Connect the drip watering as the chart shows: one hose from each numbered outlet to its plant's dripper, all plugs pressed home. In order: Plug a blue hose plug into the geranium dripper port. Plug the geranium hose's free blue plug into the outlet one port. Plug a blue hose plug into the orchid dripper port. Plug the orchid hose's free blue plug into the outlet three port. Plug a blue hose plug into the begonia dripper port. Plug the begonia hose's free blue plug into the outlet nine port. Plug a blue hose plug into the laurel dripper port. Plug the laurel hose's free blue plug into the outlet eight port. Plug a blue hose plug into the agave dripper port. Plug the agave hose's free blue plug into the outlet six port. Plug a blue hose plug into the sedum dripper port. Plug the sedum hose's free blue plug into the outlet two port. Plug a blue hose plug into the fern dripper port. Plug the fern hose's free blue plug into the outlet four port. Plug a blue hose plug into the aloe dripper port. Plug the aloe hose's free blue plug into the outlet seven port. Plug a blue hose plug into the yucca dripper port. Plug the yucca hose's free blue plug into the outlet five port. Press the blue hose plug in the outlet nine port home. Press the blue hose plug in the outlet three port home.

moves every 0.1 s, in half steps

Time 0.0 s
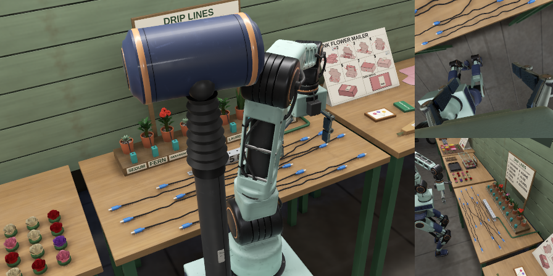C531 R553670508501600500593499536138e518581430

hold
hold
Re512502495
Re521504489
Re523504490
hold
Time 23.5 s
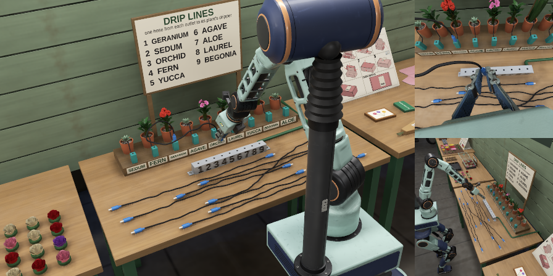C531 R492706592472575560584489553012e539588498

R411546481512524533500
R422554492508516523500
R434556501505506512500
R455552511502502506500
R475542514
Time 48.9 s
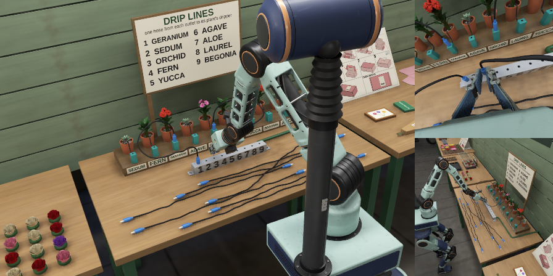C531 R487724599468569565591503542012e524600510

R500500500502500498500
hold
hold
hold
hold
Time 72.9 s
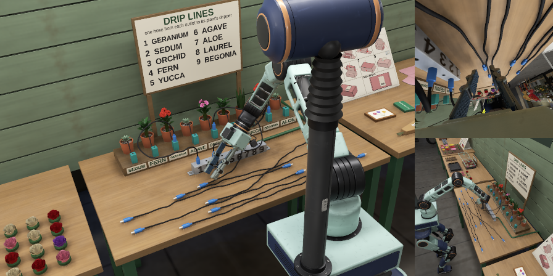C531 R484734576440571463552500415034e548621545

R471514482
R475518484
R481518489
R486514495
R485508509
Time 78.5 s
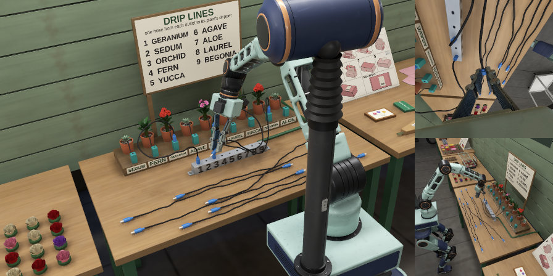C531 R492705577475595481578508438012e541598520

R571460517538458475500
R575468518538456479500
R575476520538456481500
R578484524539456483500
R578496528539456487500
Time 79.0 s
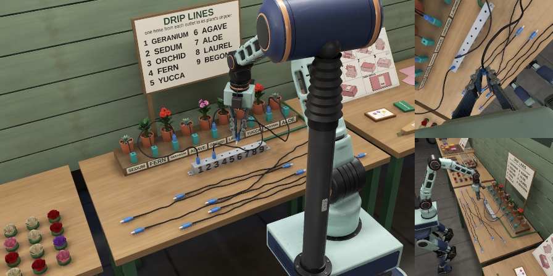C531 R513697583496599512597506478012e547588503

R580506530539456491500
R578520536540458495500
R571530537540462497500
R554530534532470498500
R534528529524480500500
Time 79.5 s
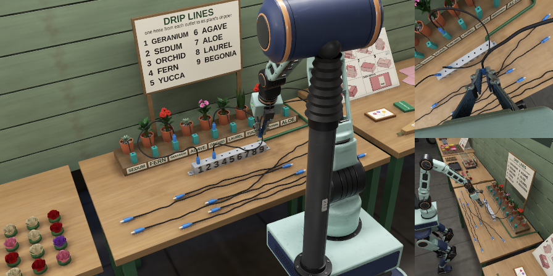C531 R532702592490590543598503517012e557584496

R522526526518486501500
R522526524516486501500
R524528528518486501500
R517534535520486503500
R511536541520484503500
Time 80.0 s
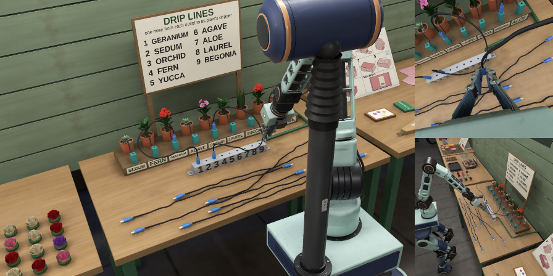C531 R537710600482581556595500531012e566587506

R507538545522484506500
R498538552520486505500
R489542563516490505500
R481540565510494503500
R480530557
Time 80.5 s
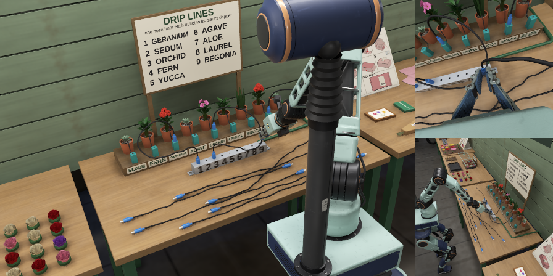C531 R536721615472570565591497542012e578600525

R485516535
R493508516500500500500
hold
hold
hold
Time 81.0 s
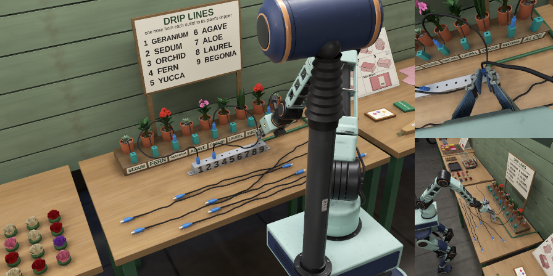C531 R534724620472570566591497542012e577603529

hold
hold
hold
hold
hold
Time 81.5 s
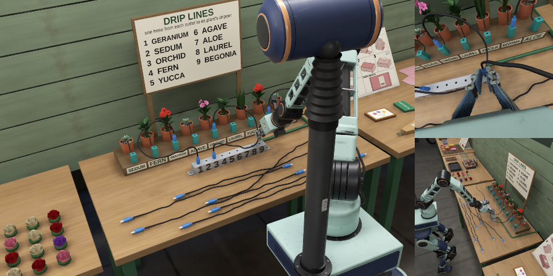C531 R534724620472570566591497542012e577603529

hold
hold
hold
hold
hold
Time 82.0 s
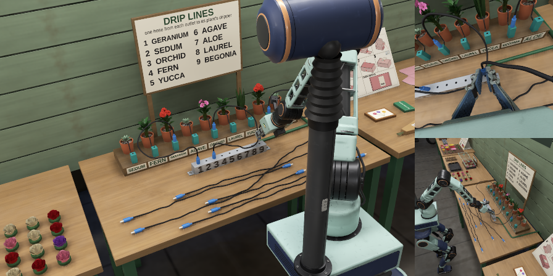C531 R534724620472570566591497542012e577603529

R510504497
R516508495
R514512497
R506514498
R498508500
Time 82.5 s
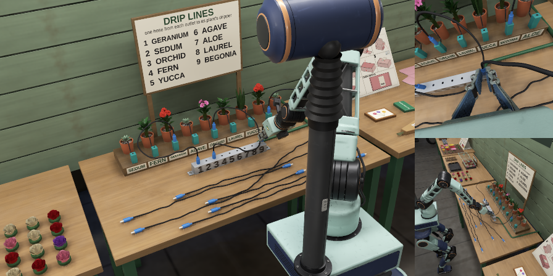C531 R537726619472570566591497542012e580604530

R496502502
R492500503
R490500503
R492500501
R496498502
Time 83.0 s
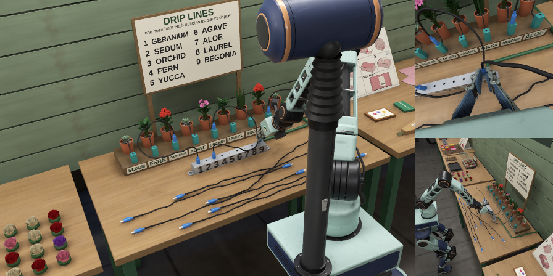C531 R535726620472570566591497542012e578604531

R498498502
hold
hold
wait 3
R500484500
R498466500
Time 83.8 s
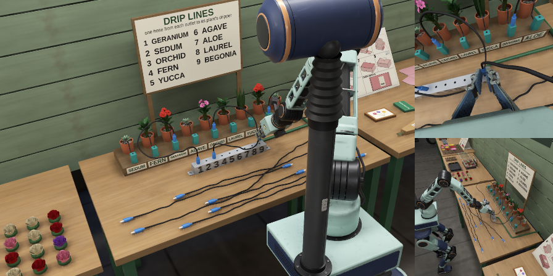C531 R535724620472570566591497542012e577603530

R498456500
R500458500
R500474500
hold
hold
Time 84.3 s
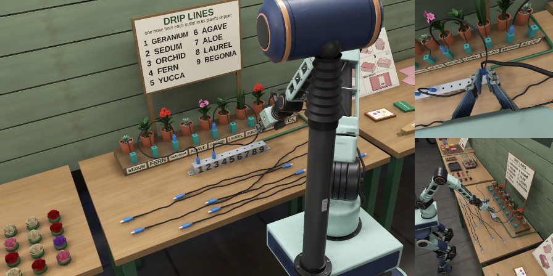C531 R534717620472570566591497542012e577599525

hold
hold
hold
hold
hold
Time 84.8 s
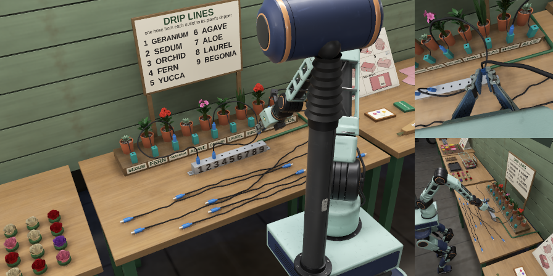C531 R534717620472570566591497542012e577599525

hold
hold
hold
R522500496
R543500491
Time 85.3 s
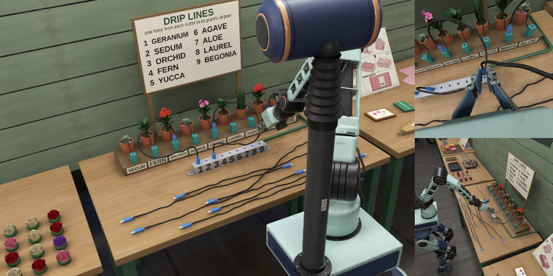C531 R538717619473570566591497541012e578599524

R551500488
R547506489
R529506494
hold
hold
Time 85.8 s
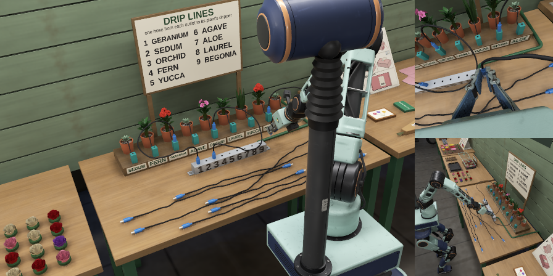C531 R546718617472570566591497542012e587599522

hold
hold
hold
hold
hold
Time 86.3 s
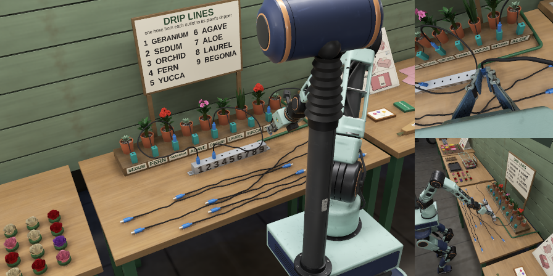C531 R546718617472570566591497542012e587599522

hold
hold
hold
hold
hold
hold
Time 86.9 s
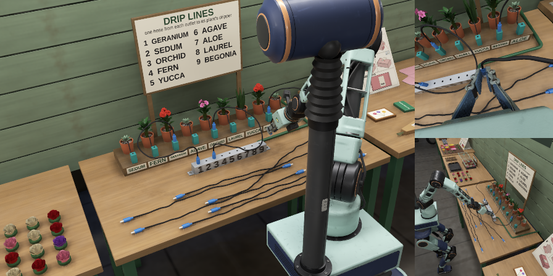C531 R546718617472570566591497542012e587599522

R486490503
R471480506
R457484509
R451496512
R459512511
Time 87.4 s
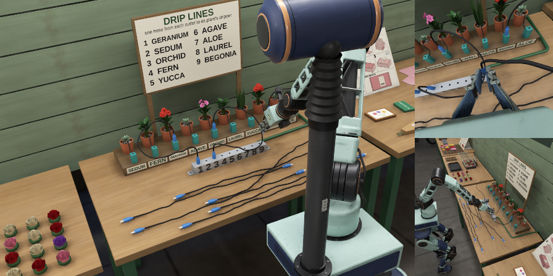C531 R537715619472570565591497542012e579598523

R473524506
R488528503
R498532500e502518522
R504528498e511518519
R508522497
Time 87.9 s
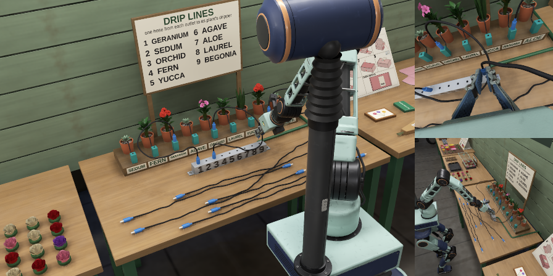C531 R534722620472570566591497542012e577602529

R504510498
hold
hold
hold
hold
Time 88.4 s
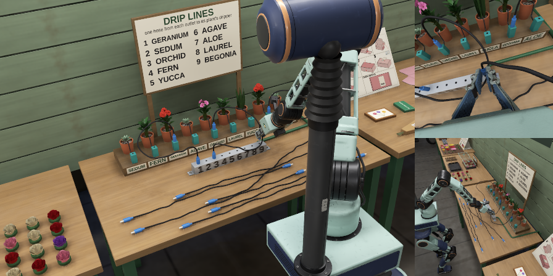C531 R534724620472570566591497542012e578603530

hold
hold
hold
hold
hold
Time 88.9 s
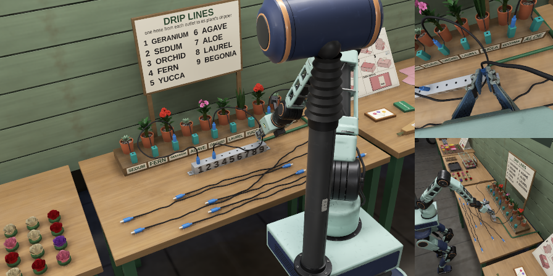C531 R534724620472570566591497542012e578603530

R502506500
R502512500
R500514500
R500512500
R500512500
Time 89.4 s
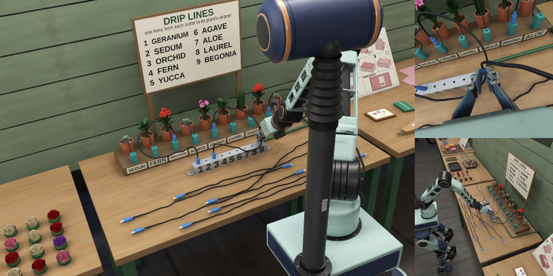C531 R535727620472570566591497542012e578604531

R500512500
hold
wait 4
R498506500
hold
hold
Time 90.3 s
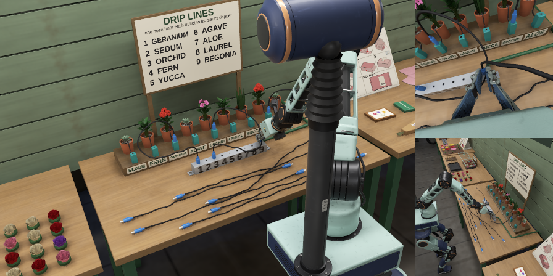C531 R534727620472570566591497541012e578605532

hold
R498510498
R500518496496500498500
R500526496
R500528496494500498500
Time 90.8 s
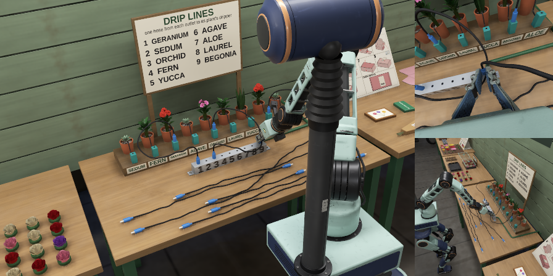C531 R534729620473570566591496541012e577606533

R500534494
R500536494492500497500
R502530496
R502528496
R502516498494500500500
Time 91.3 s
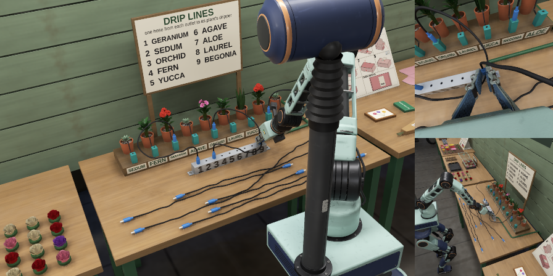C531 R534730620473570566591496542012e577607534

R502504500498500502500
R502500500
hold
hold
R500500500500500500510
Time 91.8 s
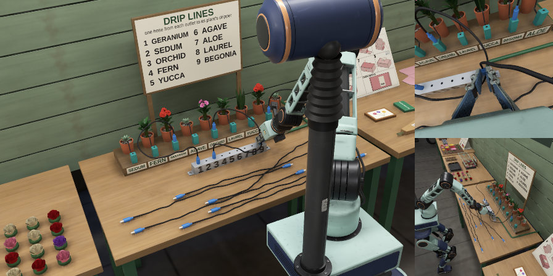C531 R534730620472570566591497542012e578607533

R500500500500500500509
hold
hold
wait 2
R507482488
R514460473
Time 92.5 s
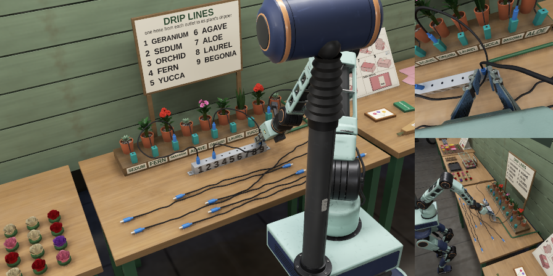C531 R535728619472570566591497542022e578605532

R519438461
R523426456498498498500
R529416456495490488500
R535406456492480475512
R538408469489474465500
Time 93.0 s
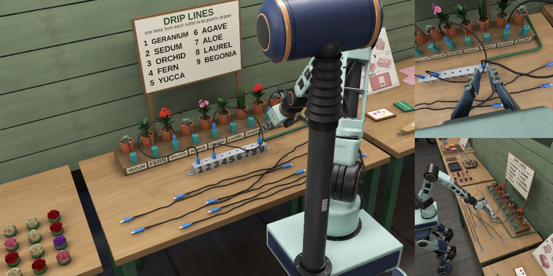C531 R542707607474574562587490549023e581590509

R545414485487470461500
R550422502487466459500
R553432518487466457500e503496488
R554444534485466455500
R553456544485466455500
